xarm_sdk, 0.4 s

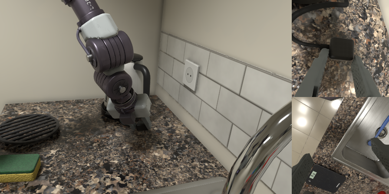R 446 11 302, 0 0 -100, 0 100 0, 104. L 337 677 45, 9 58 -81, 95 19 24, 39. Camera 613 101 409, -39 84 -38, 89 45 7
right.set_servo_cartesian([446.3, 11.1, 302.4, -179.9, -0.2, -179.9])
right.set_gripper_position(850)
left.set_servo_cartesian([337.3, 677.0, 45.4, 163.2, -32.7, 110.4])
left.set_gripper_position(319)

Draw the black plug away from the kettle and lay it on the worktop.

right.set_servo_cartesian([446.3, 10.9, 302.4, -179.9, -0.1, -180.0])
left.set_servo_cartesian([343.9, 648.6, 47.4, 171.8, -26.6, 90.8])
left.set_gripper_position(197)
